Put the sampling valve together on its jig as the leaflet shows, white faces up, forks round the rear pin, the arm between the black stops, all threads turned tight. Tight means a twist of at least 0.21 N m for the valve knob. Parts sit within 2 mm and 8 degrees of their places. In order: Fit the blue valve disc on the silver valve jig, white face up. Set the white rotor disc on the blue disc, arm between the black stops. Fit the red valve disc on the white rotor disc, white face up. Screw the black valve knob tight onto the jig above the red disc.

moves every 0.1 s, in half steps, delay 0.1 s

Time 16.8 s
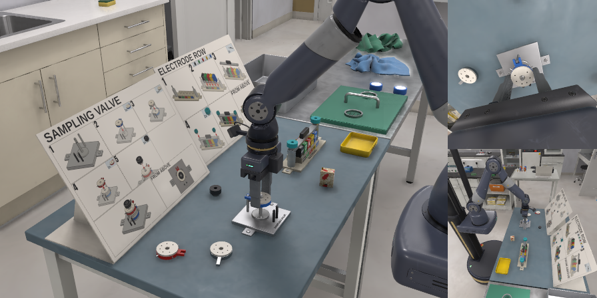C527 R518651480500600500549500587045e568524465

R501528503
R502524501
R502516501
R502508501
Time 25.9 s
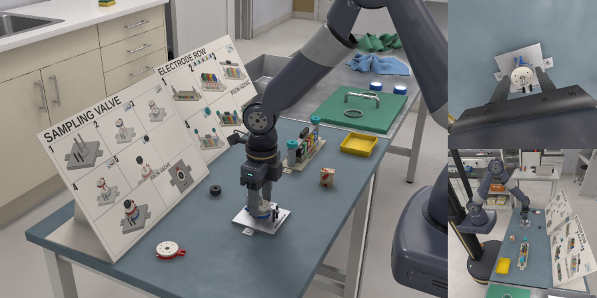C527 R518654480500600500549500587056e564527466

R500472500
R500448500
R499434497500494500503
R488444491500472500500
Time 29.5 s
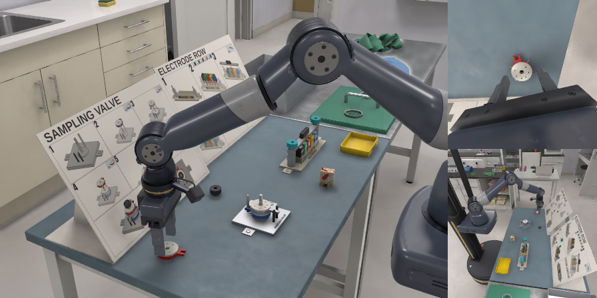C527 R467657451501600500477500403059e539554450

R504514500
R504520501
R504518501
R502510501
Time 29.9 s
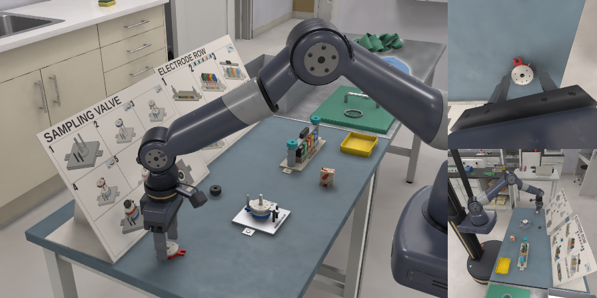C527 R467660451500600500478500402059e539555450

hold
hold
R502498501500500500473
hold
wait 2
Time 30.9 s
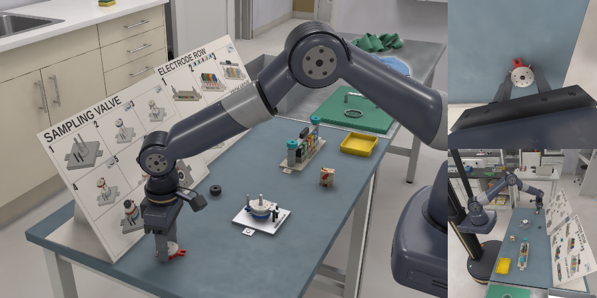C527 R467662451500600500478500402045e538556450

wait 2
R502486501
R502470501
R502444501
R504420501500502500500
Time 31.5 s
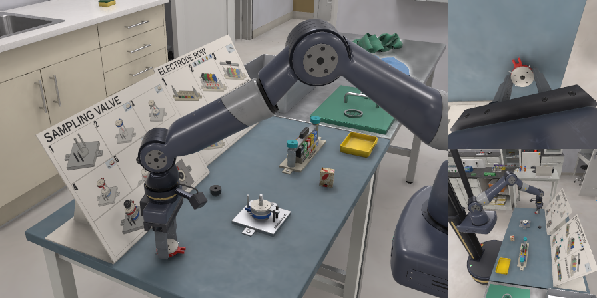C527 R467659451500600500478500402045e539554450

R507414503500506500500
R511424506500516500500
R525450514500544500500
R541478522500574500500
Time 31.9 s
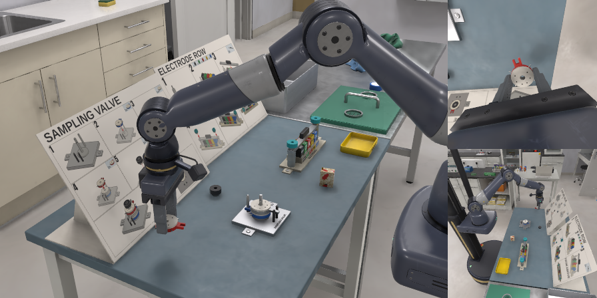C527 R468642451499600500472500404045e544545450

R553494529500596500500
R556496532500606500500
R557496535500610500500
R557498535500612500500
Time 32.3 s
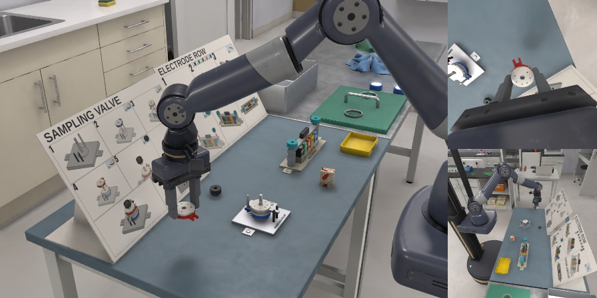C527 R478640457499600500419500442045e551537453

R559498535501614498500
R560498534501614498500
R560498534500614500500
R560498534500612500500
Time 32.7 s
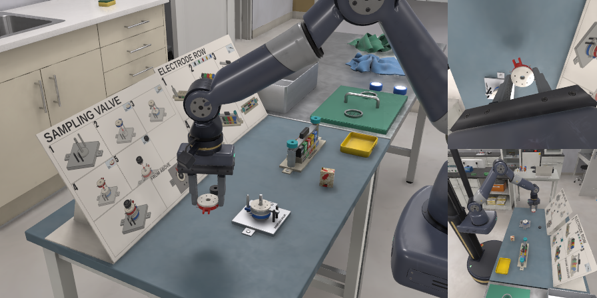C527 R490640464500600500403500523045e558530456

R560498534500612500500
R560498534500612500500
R557498535500612500500
R557498535501612498500
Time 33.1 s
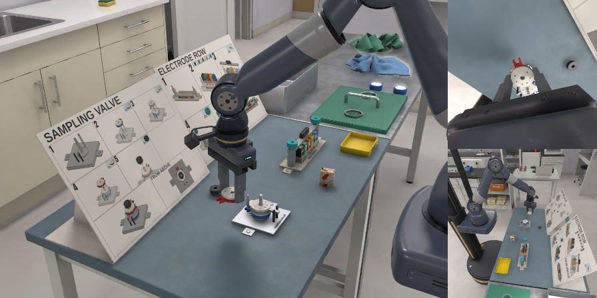C527 R503640471499600500452500588045e565525459

R558498533501610498500
R553498529500602500500
R541504522500578500500
R525510514500548500500
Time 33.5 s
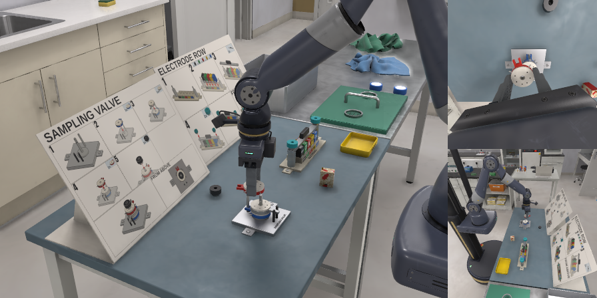C527 R515640478500600500531500595045e572521462

R514512509500524500500
R505510504500508500500
R502506501
R501504498
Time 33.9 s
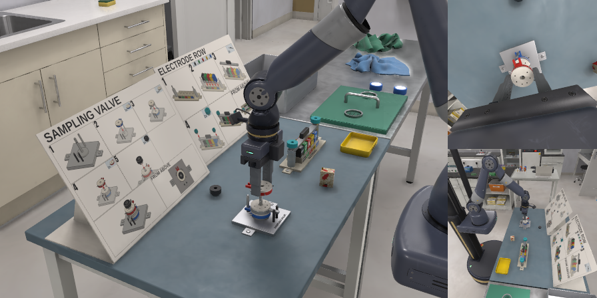C527 R518642480500600500552500585045e572521464

hold
hold
R502498501
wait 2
R501502503
R499504502
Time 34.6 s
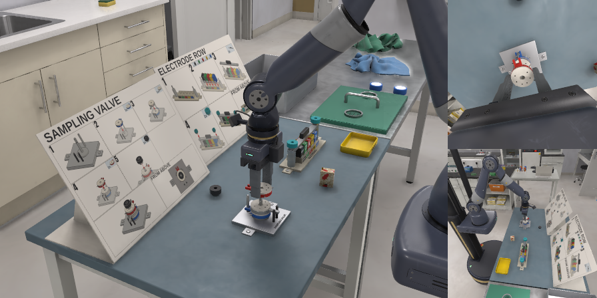C527 R518643480500600500552500586045e572521464

R499508502
R502512501
R502516501
R503518499
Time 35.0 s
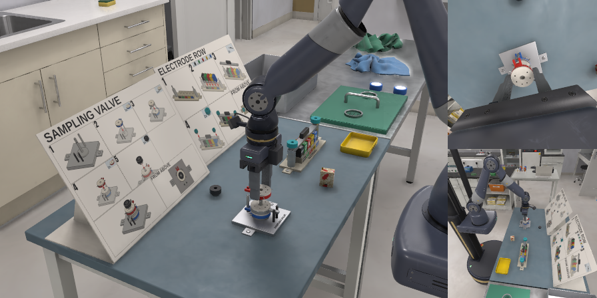C527 R518645480500600500552500586045e570522464

R503518499
R502516501
R502514501
R502512501
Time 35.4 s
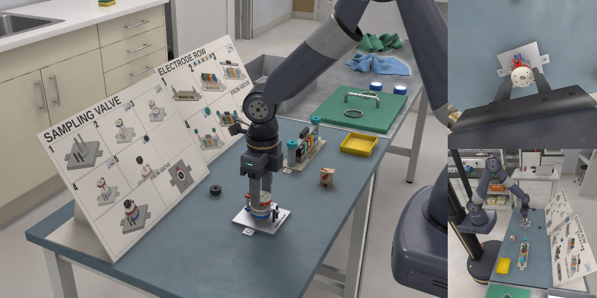C527 R518649480500600500552500586045e568524465

R502508501
hold
R502500501
hold
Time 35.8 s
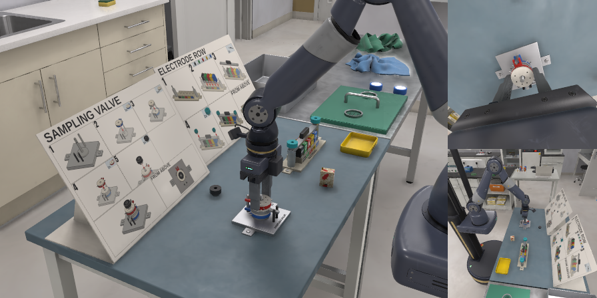C527 R518652480500600500552500586045e567525465

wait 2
R502498501500500500511
R502496501
hold
R500494500
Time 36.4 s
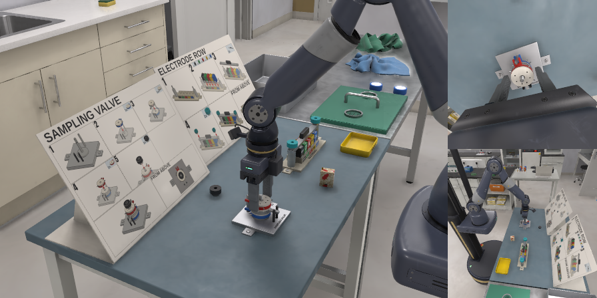C527 R518651480500600500552500586056e567525465

R500486500
R502472501
R499456504500494500500
R492446510500486500486
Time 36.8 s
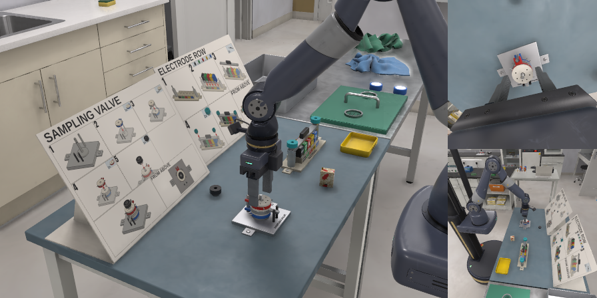C527 R518647480500600500551500586056e569523465

R476460525500460500500
R458480542500432500500
R444496558500408500500
R434500567500394500500
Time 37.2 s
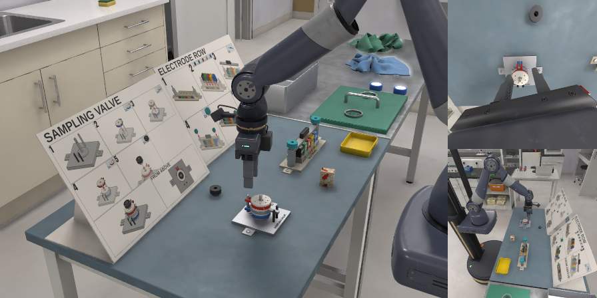C527 R511640487500600500516500599042e570522466

R431500568500390500500
R431502568500390500500
R444516558500408500500
R455532545499426502500
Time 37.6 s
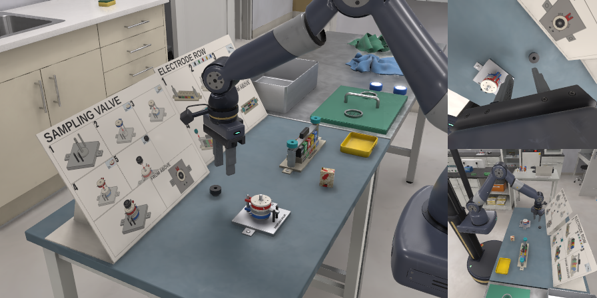C527 R496641502501600500440500580042e561532474

R475548527499456502500
R491556512501480503500
R499544502
R501524498
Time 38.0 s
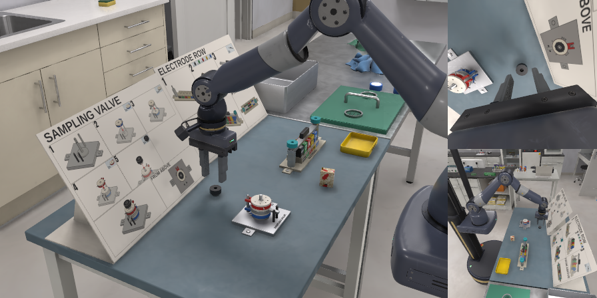C527 R491652507500600500420500559042e554542479

R500510500
R502504501
hold
R503500499
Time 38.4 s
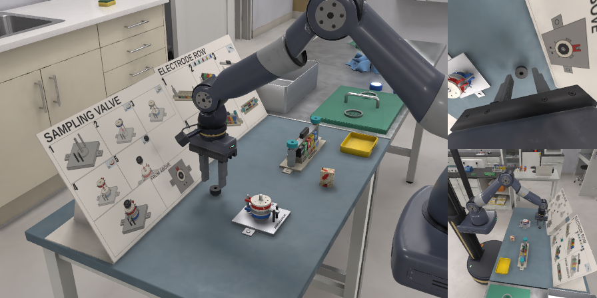C527 R491654507500600500420500560042e552543479

hold
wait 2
R504502500
R506508500
R506520500501502498500
